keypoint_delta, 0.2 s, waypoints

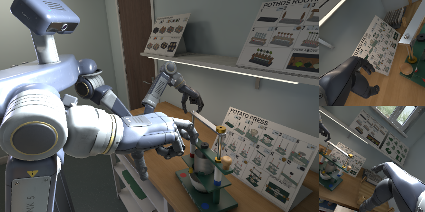R 3 235 329, 35 90 26, 81 -43 39, 96, tips 15 -12 123, 24 105 124, 7 106 126, -10 40 66, -21 39 60. L 138 392 907, 0 100 0, -99 0 17, 40, tips 15 -19 125, 23 -74 125, 7 -74 125, -10 -40 66, -21 -40 59. Base. Camera 675, -2 37 93, 100 6 0

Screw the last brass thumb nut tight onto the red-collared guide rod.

R500500500504498502496502499t500500500i500500500m500500500r500500499l500500500 L479518542494500494505501512t501501500i500499500m500500501r500500500l500500500 B500500500
